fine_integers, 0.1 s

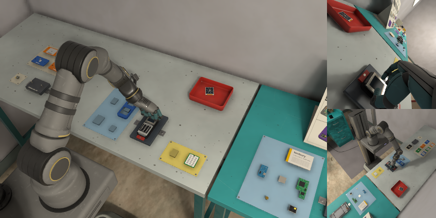R 463 -50 31, 0 -1 -100, 0 -100 1, 15, tips 14 20 91, 14 58 91, 5 37 62. Base. Camera -122 -498 962, 53 36 -77, 49 -87 -7
46251,-4956,3128,31297,-36,-24,1471,1379,2005,9065,1411,5818,9136,525,3653,6218,0,0,0

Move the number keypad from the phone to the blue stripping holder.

45783,-4965,5051,31263,-41,828,2084,1329,1456,9065,1361,6372,9136,524,3651,6148,7,9,-1
